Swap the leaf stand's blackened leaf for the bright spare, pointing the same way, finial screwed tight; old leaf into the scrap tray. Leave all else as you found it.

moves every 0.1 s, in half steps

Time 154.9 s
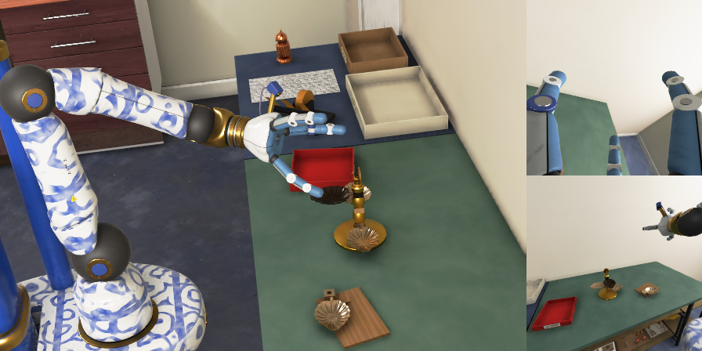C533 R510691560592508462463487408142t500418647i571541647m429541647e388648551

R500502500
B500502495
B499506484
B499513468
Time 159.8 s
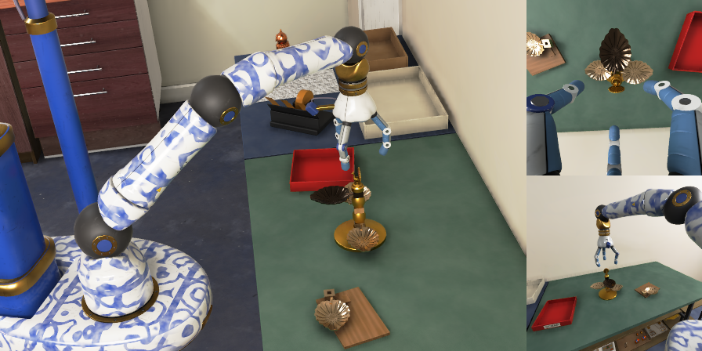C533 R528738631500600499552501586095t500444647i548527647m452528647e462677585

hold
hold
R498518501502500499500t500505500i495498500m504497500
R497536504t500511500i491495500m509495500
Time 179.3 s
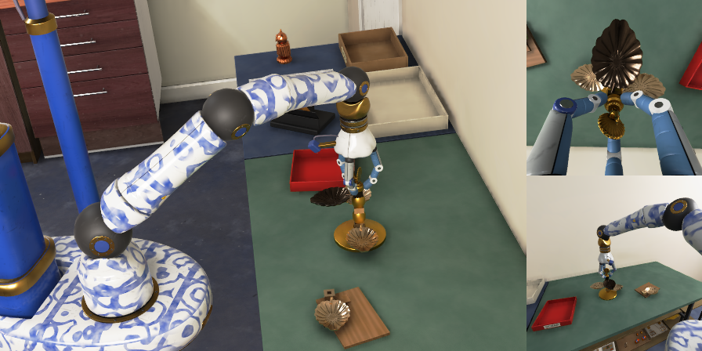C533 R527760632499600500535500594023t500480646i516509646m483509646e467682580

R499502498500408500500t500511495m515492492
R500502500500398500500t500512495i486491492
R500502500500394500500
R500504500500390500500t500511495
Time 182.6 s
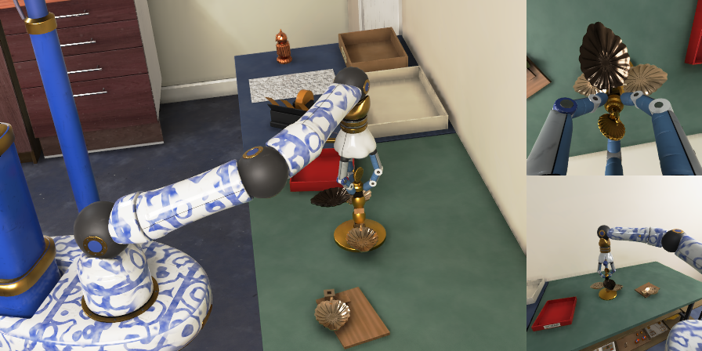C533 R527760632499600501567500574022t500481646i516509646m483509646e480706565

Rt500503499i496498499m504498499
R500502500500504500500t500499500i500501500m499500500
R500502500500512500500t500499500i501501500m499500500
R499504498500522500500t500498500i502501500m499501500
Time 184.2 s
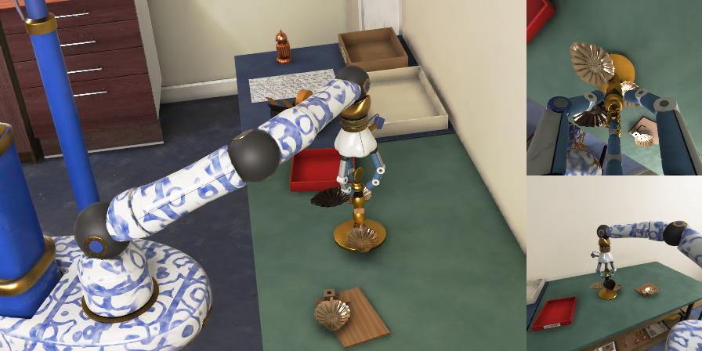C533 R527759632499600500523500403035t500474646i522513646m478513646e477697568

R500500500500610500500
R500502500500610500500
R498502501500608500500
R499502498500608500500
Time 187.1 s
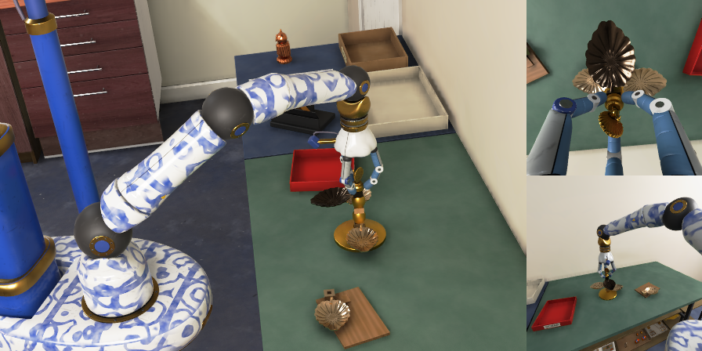C533 R528759632499600500556500583026t500479646i518510647m482510647e466682581

R500502500500454500500t500505498i492495496m508495496
R500504500500428500500t500510495i487492492m514492492
R499504498500410500500t500512494i485491491m516491491
R499502498500398500500i486491492m515492492
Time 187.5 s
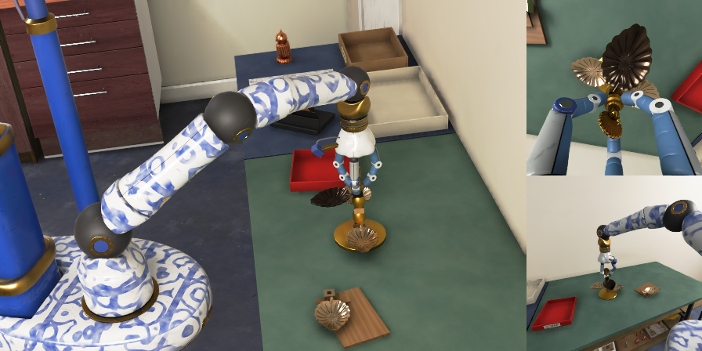C533 R527760632499600500508500600022t500480646i516510645m483509646e468683578

R500502500500392500500
R500502500500392500500i487490493
R500502500500392500500m515493492
R500502500500392500500
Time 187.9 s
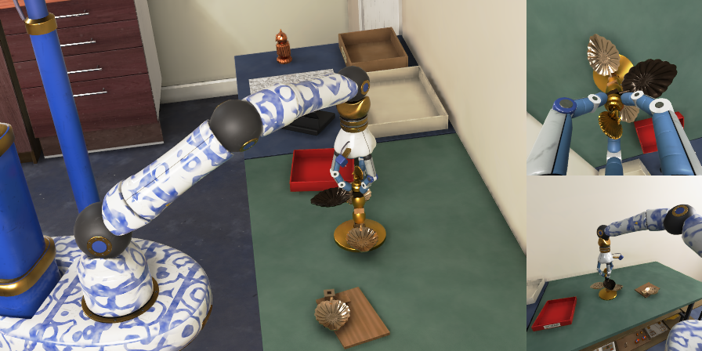C533 R527760632499600500432499574022t500480645i516510646m484509646e470686575

R500502500500392500500
R500500500500392500500e513518482
R500502500500392500500
R502502499500392500500
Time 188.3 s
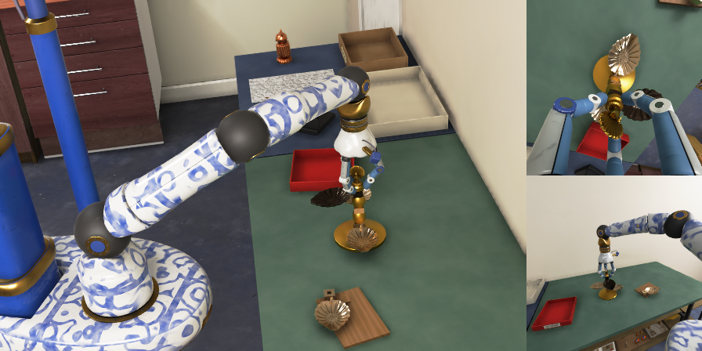C533 R527760632499600500401499511022t500481645i517510646m484510646e473690572

R500500500500392500500
R500502500500392500500
R500502500500390500500
R500500500500392500500
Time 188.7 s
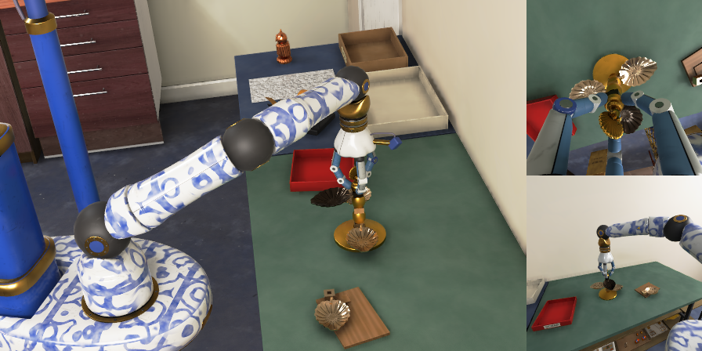C533 R527760632499600500431500427022t500481645i517510646m484510646e475693570

R500500500500392500500
R500502500500390500500
R500502500501390502500
R500500500501392502500
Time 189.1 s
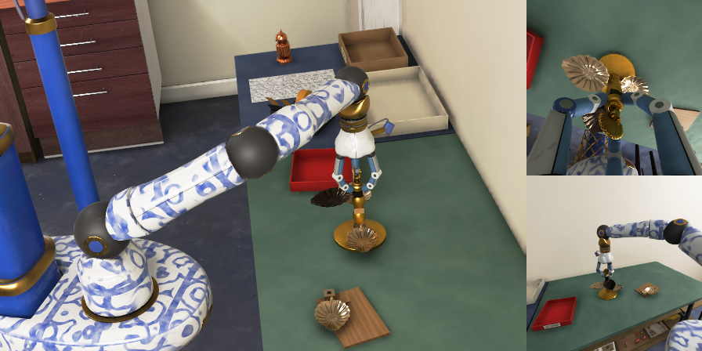C533 R527760632499600500507500400022t500481645i517510646m484510646e477697568

R500500500500392500500i487489492
R500500500500390500500
R500500500500392500500
R500502500500392500500
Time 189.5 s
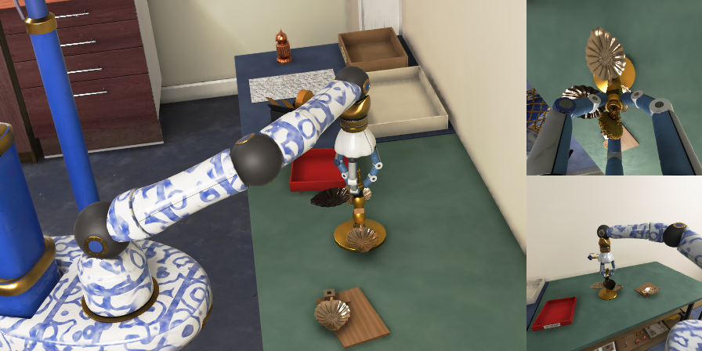C533 R527760632499600500571501430022t500480645i517510646m484510646e478700567

R500500500500392500500
R498500501500392500500
R498502501500390500500e506518499
R498500501498392501500
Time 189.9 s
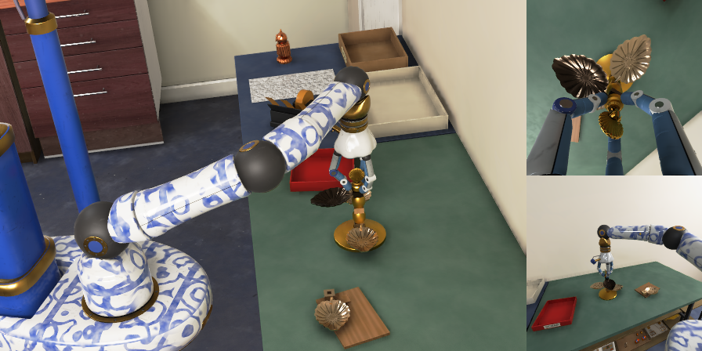C533 R527760632500600501599500514022t500480645i517509646m484510645e479703566

R498500501498390501500
R498500501500398500500m513492493
R498498501500438500500
R498496501499476498500
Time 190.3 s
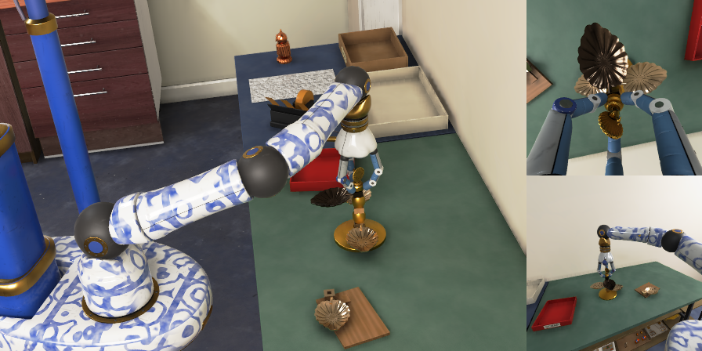C533 R527759632499600501568500573022t500480645i517509646m484509646e480706566

hold
hold
R497500499500502500500t500508497i490492495m511494495
R497502499500504500500t500503499i497497499m504498499
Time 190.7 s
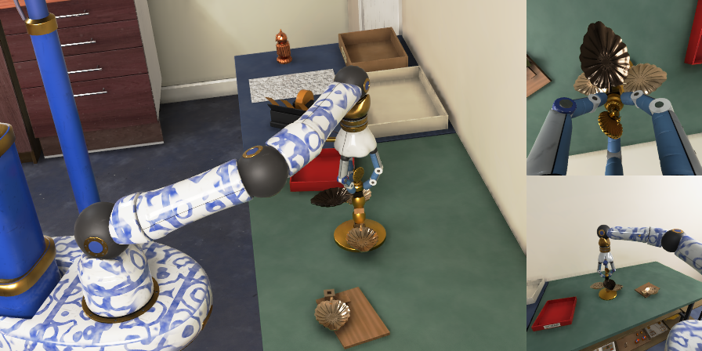C533 R527759632500600500566500575022t500480645i517509646m484509646e480706566

R497502499500512500500t500499500i501500500m499500500
R497502499500522500500t500499500i501500500m499500500
R499502498500548500500t500498500i502501500m499500500
R500502500500572500500t500498500m498500500
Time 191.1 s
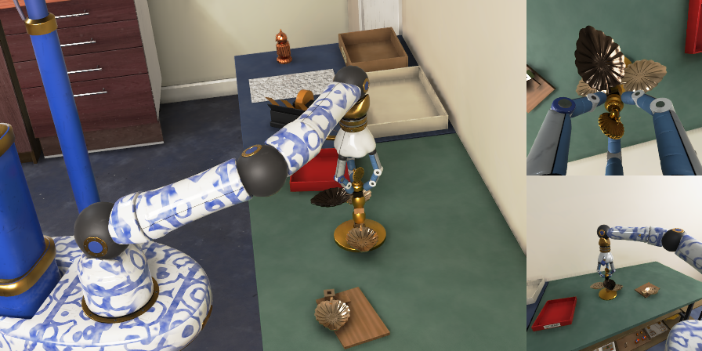C533 R527759632500600501576500565026t500478646i518510646m482511647e480705566

R500500500500592500500t500497500i502502500m498500499
R500500500501604502500t500499500m498500499e496490502
R499500498502608499500t500499500i502501500m498501499
R499502498500606500500t500499500i502501500m498502500
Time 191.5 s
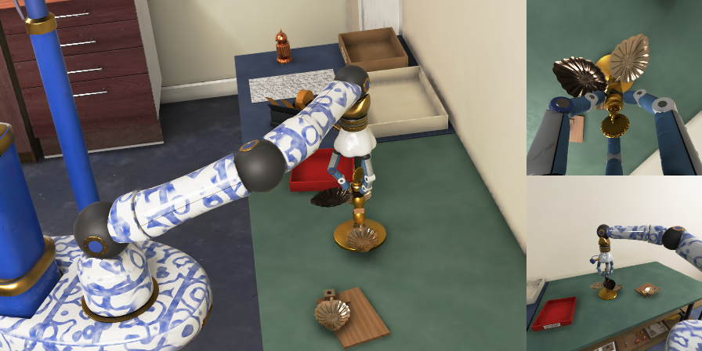C533 R527759632500600501599500489031t500476646i520512646m480511646e479702566

R499500498500608500500
R501500502502608499500t500498501m498501501
R500502500502608499500
R499502498500608500500
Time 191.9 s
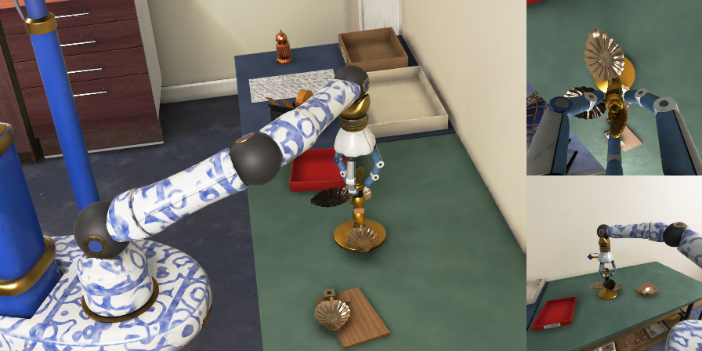C533 R527759632500600501560501420035t500474647i522512646m478513646e478699567

R500502500500608500500i501501500
R500502500500610500500
R500502500500608500500
R500500500502608499500
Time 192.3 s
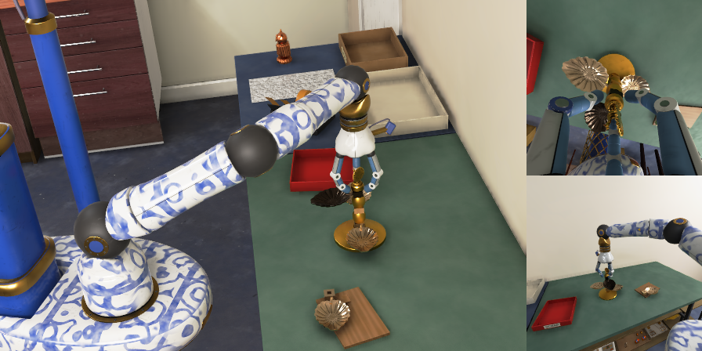C533 R527759632499600500482500402036t500474647i523513646m477513647e476695569

R498500501502608499500e493486504
R499502498500608500500
R500502500500610500500
R500502500500610500500
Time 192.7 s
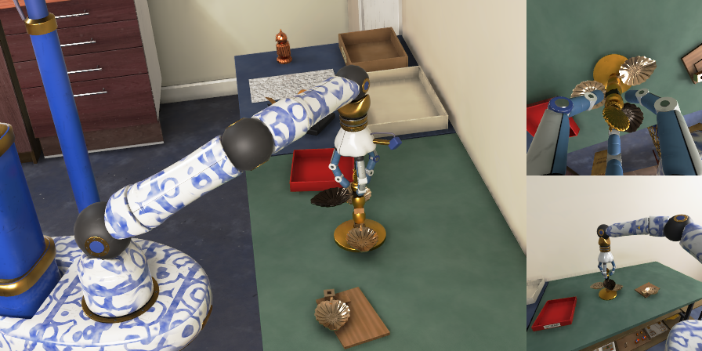C533 R527759632500600500422500438036t500474647i523513646m477513647e474692570

R499502498500608500500
R499502498500608500500
R500502500500608500500
R500502500500608500500
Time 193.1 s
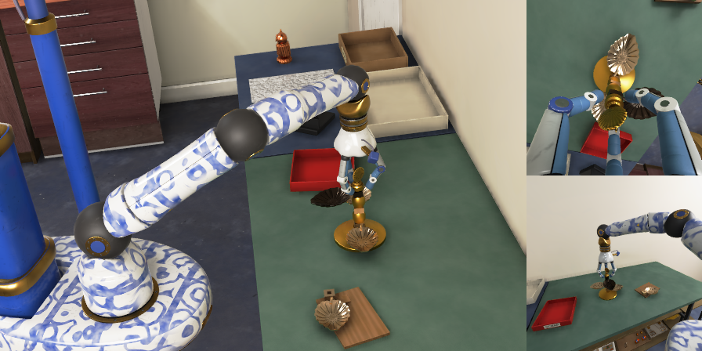C533 R527759632500600500401500516036t500474647i523513646m477513647e472688572

R500502500500608500500
R499502498500608500500
R500502500500608500500
R498502501500608500500
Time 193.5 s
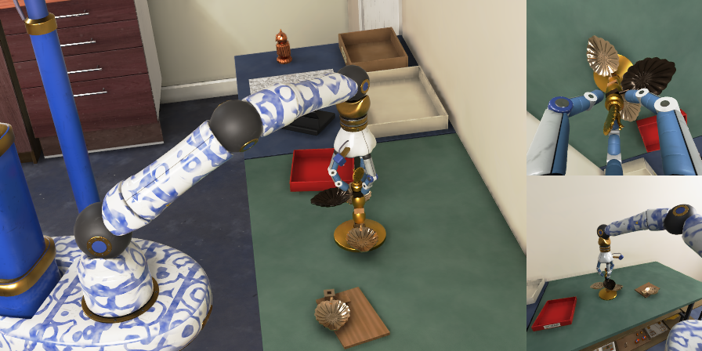C533 R527759632499600500444499583036t500474647i523513646m477513647e470685576

R500502500500610500500
R500500500500610500500
R500502500500608500500
R500502500500600500500
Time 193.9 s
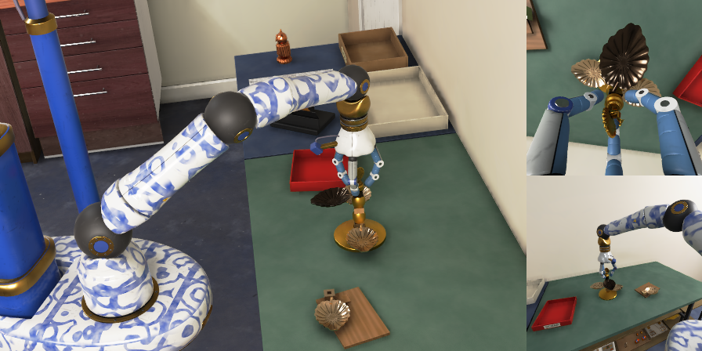C533 R527759632499600500524500597036t500474647i523513646m477513647e467682579

R500502500500562500500
hold
hold
R499500498502500499500
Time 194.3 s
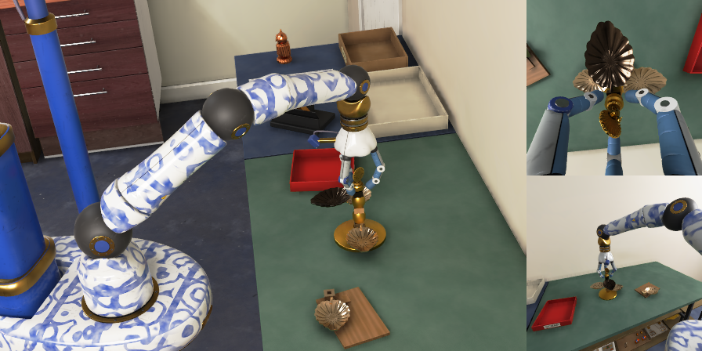C533 R528759632499600500558500581036t500474647i523513646m477513647e467682580

hold
R497502499500500500500
Rt500503500i498499500m502499500
R500502500t500506500i497498500m504498500
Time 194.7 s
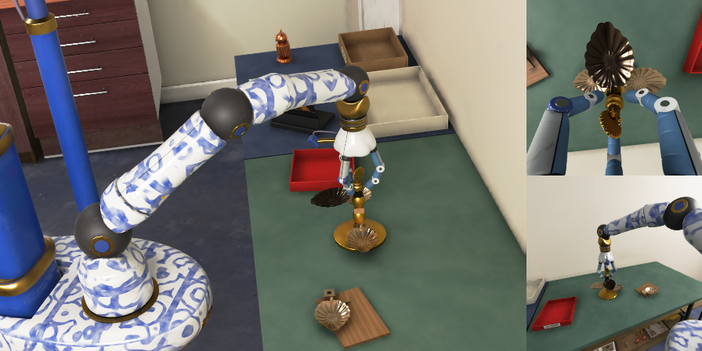C533 R527759632499600501558500581035t500474647i523513646m478513647e466681580

R502502499500498500500i497498500m504498500
Rt500506500i497498500m504498500
R500502500500496500500i496498500m504498500
R498502501500490500500t500501499m504498500
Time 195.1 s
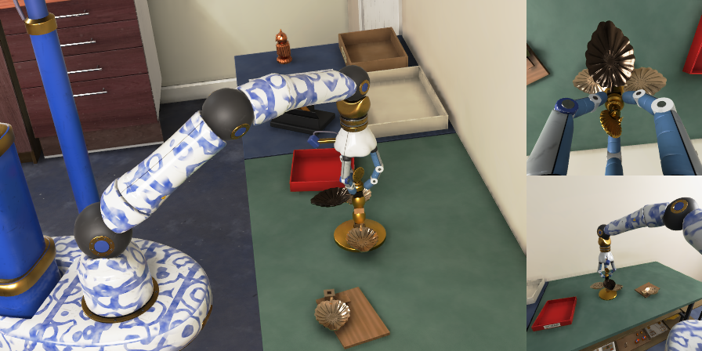C533 R528759632499600501557500582026t500480647i519511646m481510647e466682580

R500502500500480500500t500500499i499499500m501500500
R500502500500454500500t500507497i495497498m507497497
R500504500500428500500t500512496i491494495m512494494
R498504501500410500500t500513495i489492494m513493493
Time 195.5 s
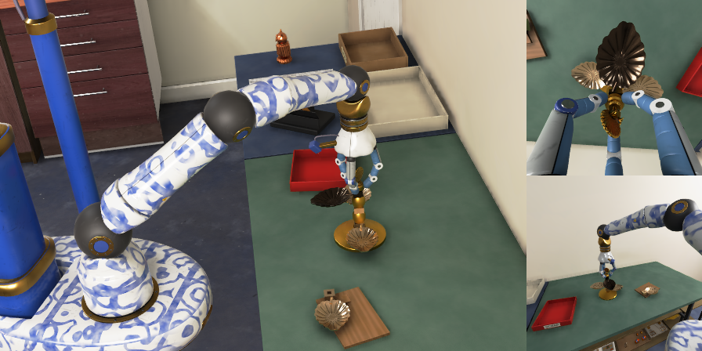C533 R528759632499600501526500597023t500481647i517511646m483509647e468683578

R498504501500398500500t500512495i488492494m514493493
R498502501500392500500t500513494i487491493m516492492
R498502501500392500500i486491492m517492491
R498502501500392500500
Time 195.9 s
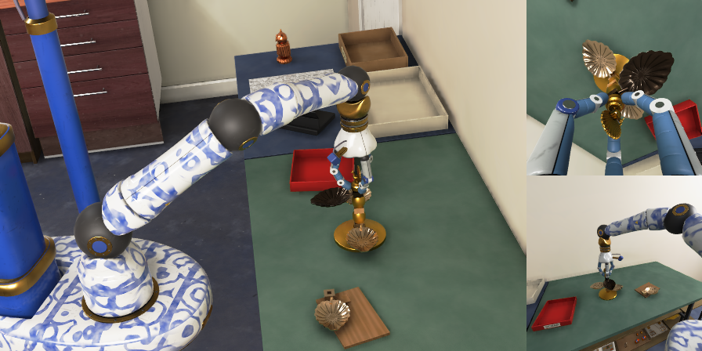C533 R528759632499600501449499586022t500482646i517510646m483509646e470685575

R500502500500392500500t500513494
R500502500500392500500
R498502501500392500500
R497502499500392500500
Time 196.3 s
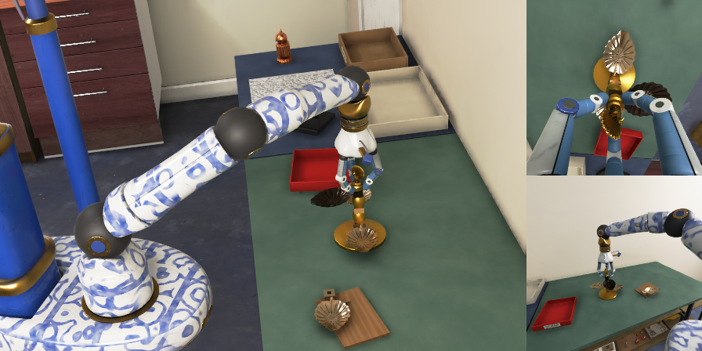C533 R528759632499600501405499531022t500482646i517510646m483509646e472689573

R499502498500392500500
R499502498500392500500
R500502500500392500500
R498502501500392500500
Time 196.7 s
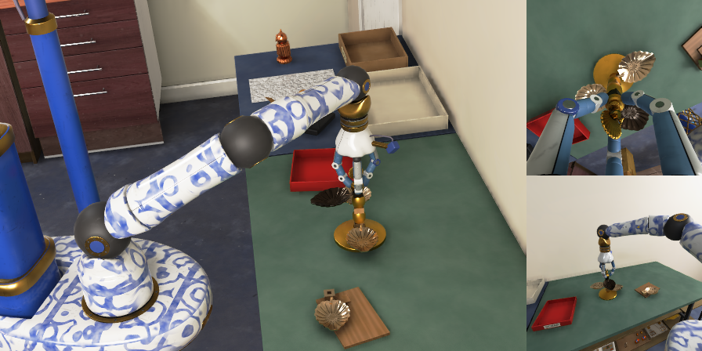C533 R527759632499600501412499452022t500482646i517510646m483509646e474692570

R499500498500390500500
R499502498500392500500
R499502498500392500500
R500502500500392500500e509520491
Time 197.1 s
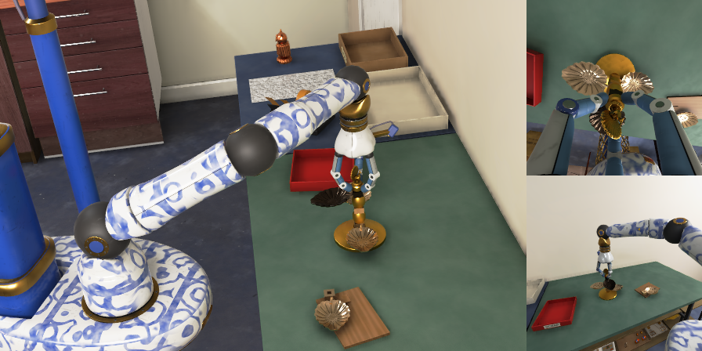C533 R527759632499600500487500401022t500482646i517510646m484509646e476696568

R500500500500392500500
R500502500500392500500
R499502498500392500500
R500502500500392500500
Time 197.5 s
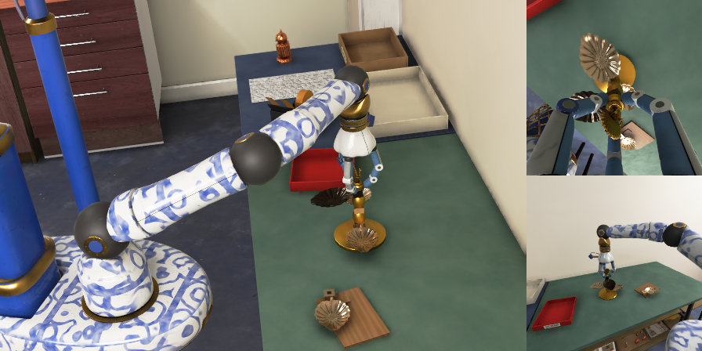C533 R527759632499600500563501423022t500482646i517510646m484509646e478700567

R500500500500392500500
R500500500500392500500
R500502500500392500500
R500502500500392500500
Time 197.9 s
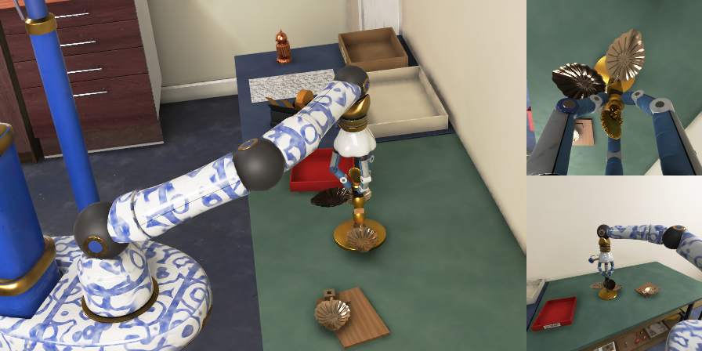C533 R527759632499600501600501494022t500482646i517510646m484509646e479702566

R500502500500392500500
R500500500500392500500
R500500500500398500500e504514500
R500498500500436500500
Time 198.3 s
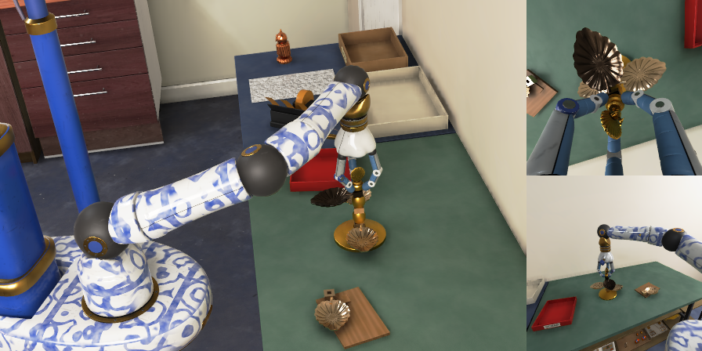C533 R527759632499600501580500560022t500482646i517510646m484509646e480705565

R501498502500476500500
hold
hold
R498502501
hold
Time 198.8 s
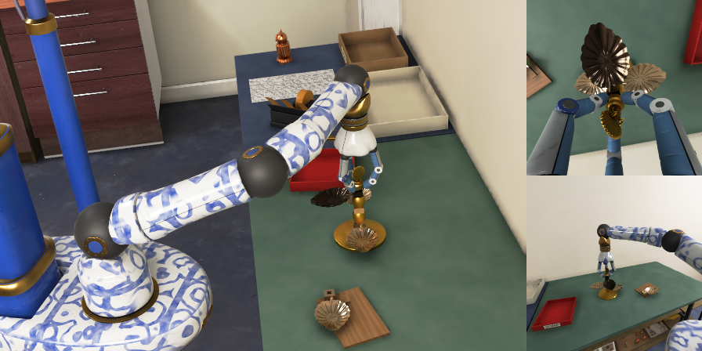C533 R527759632499600501566500575022t500482646i517510646m484509646e480706566

R500498500
R502486499500502500500
R505472493500508500500
R522470468500528500500
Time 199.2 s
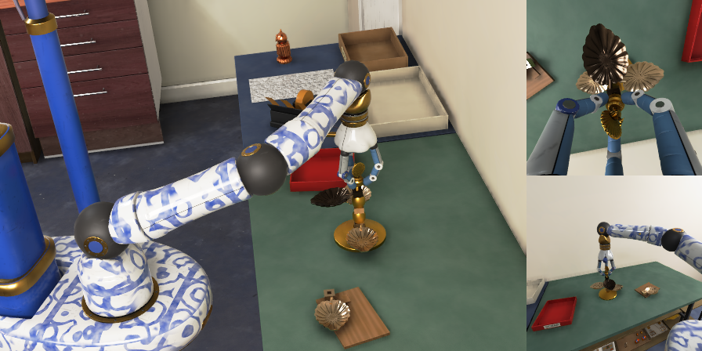C533 R528755631499600501568500573022t500482646i518510646m484510646e480704566

R543474444500550500500
R560486429500564500500
R565498421500572500500
R563516421500572500500
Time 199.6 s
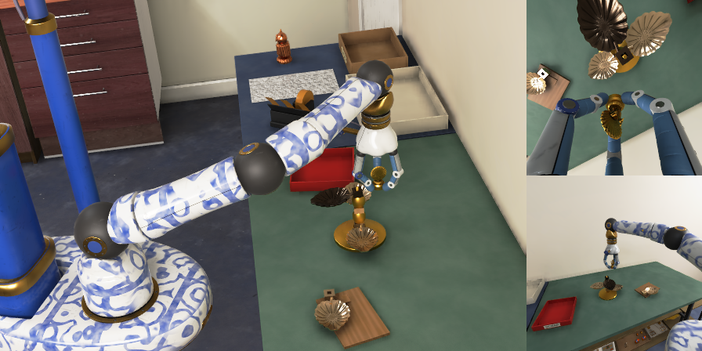C533 R538752619499600501591500542022t500482646i518510646m484510646e479703564

R557534428497566499500i484492492m515490492
R544564446497550499500
R529590465499532498500
R519602479499518498500
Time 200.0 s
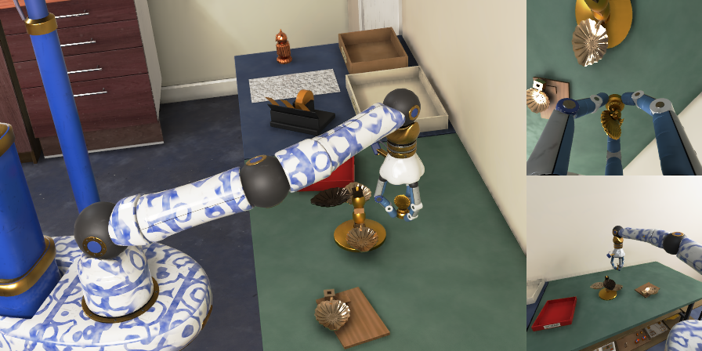C533 R549762605499600501600501499022t500482646i517511646m483509646e481710561

R511606487499510498500
R504598495500506500500i485491492m517492491
R501584497
R500564500
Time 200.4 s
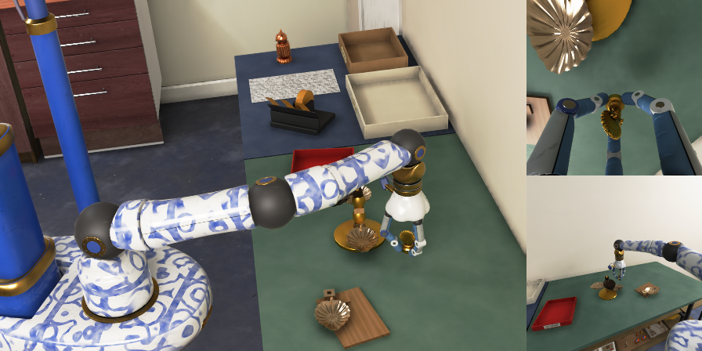C533 R551786603498600500600502491022t500482646i517510646m483509646e483720559

R500544500
R500530500501500497500
R500524500
R499514498
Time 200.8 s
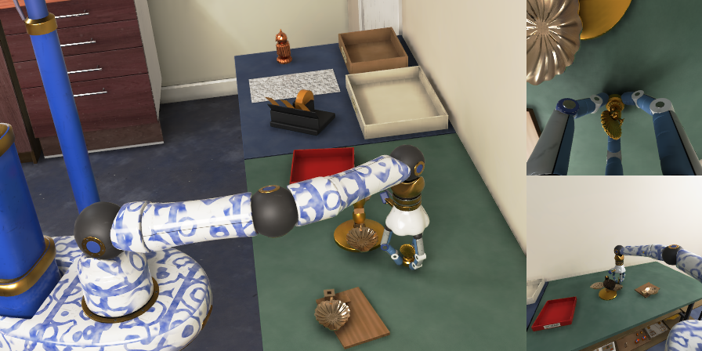C533 R551793603499600500600501491022t500482646i517510646m483509646e483723558

hold
hold
R500502500
hold
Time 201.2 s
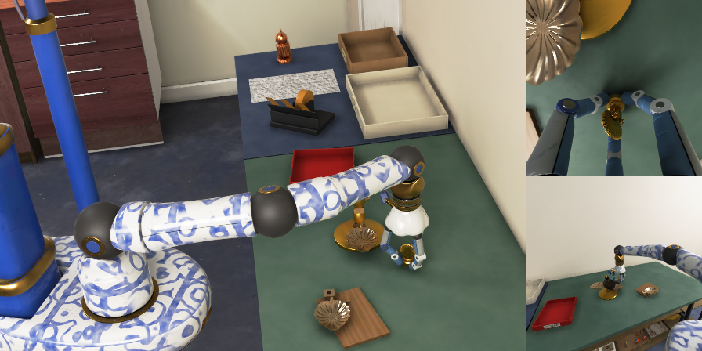C533 R551793603499600500600501491022t500483646i517510646m484510646e483723558

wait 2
R500506500t500507497i490494495m510494495
Rt500501499i498499499m502499499
Rt500499500i501500500m499500500
R500504500500502500500t500498500i501500500m499501500
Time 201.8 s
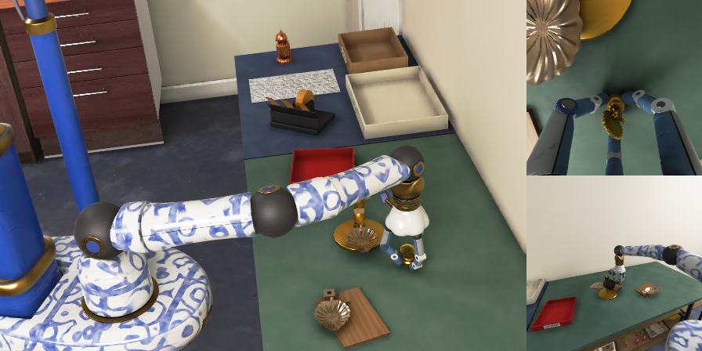C533 R551793603500600501600500491023t500482646i518511646m483510646e483723558

R500492500500500500500t500498500i501501500m498501500
R500474500t500497500i502501500m498501500
R499446498t500491500i507504500m493504500
R499426498t500488500i509505500m491505500
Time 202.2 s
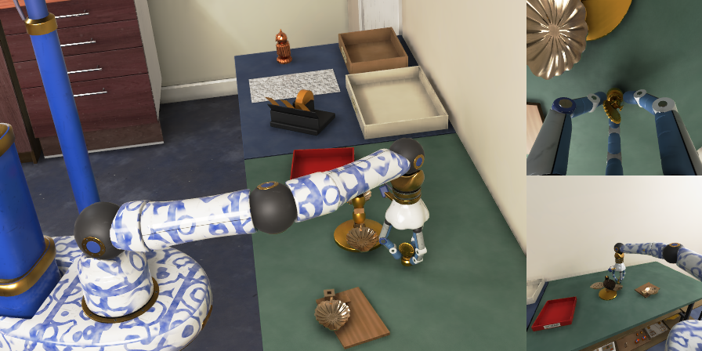C533 R551787603500600501600500491031t500477646i521513646m480512646e483720558

R499412503i507504500
R495402507500504500500
R489402513500512500500
R479408524499522498500
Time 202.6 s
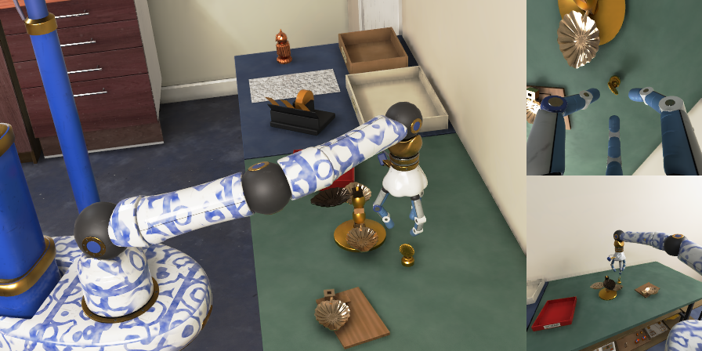C533 R551768604500600501599500489048t500468646i528516646m473516646e481710560

R462430544500540496500
R448456561502556495500
R440478571504566494500
R437494578505570493500
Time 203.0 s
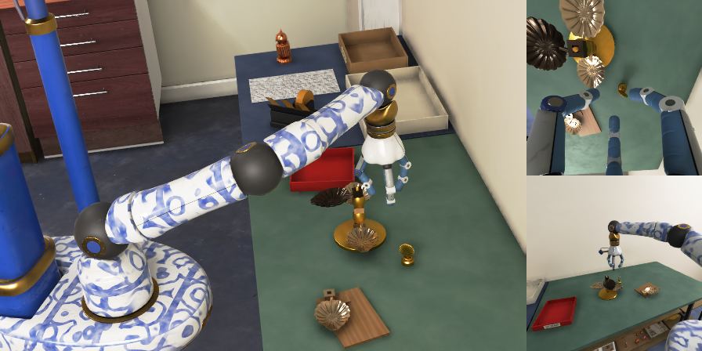C533 R540754616505600500587496451049t500468646i528516646m472516646e478700561

R441502573505566493500
R449502562506558495500
R462502544505542497500
R474502529505528497500
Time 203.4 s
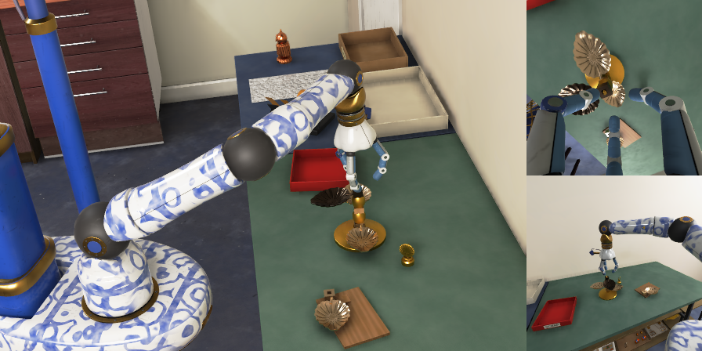C533 R529754630509600500559495419049t500468646i528516646m472516646e475694564

R488502515504514498500
hold
hold
hold
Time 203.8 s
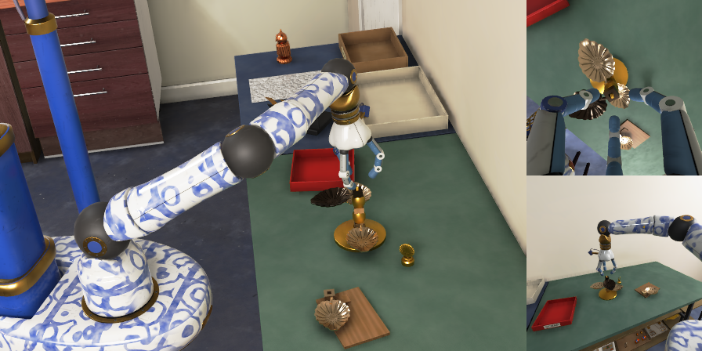C533 R528754632510599501553495416049t500468646i528516646m472516646e475693564

R495512498500502496500t500504500i497498500m503498500
R490524498500502491500
R493532499500500491500i497498500m503498500
R497538499501500493500m502499500
